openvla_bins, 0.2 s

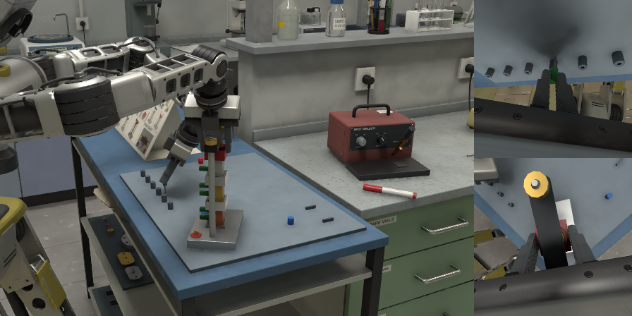R -46 -27 1191, 4 74 67, 99 5 -12, 44. L -189 52 1445, -50 80 34, -7 35 -93, 10. Base. Camera 607, 0 -94 -34

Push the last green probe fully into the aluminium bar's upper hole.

128 128 128 128 128 128 81 129 116 122 129 130 124 14 128 128 128
